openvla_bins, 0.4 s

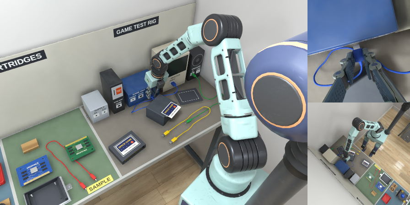R -13 -45 1259, -17 49 85, 84 -38 39, 20. Base. Camera 965, 3 -68 -73

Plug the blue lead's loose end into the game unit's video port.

129 128 129 128 128 128 0 128 128 128
